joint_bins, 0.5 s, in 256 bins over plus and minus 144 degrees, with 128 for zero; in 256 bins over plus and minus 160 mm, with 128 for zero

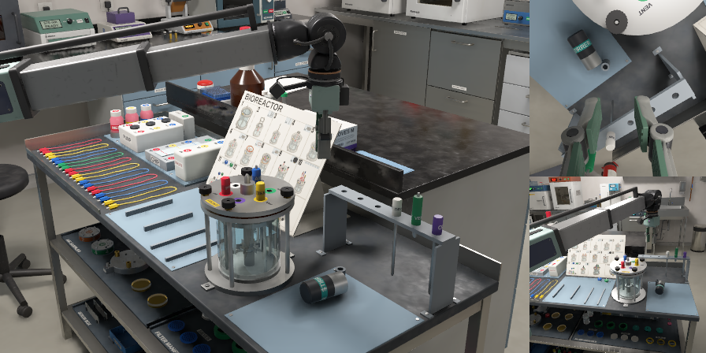R joints 34 99 211 211 0 -99 2, 771 -486 1081, 0 0 -100, 58 81 0, 31. Torso joints 681. Base. Camera -18 -1361 1501, 55 75 -38, 80 -60 -2

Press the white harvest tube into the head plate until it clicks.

129 125 167 167 128 131 138 84 128 128 128 128
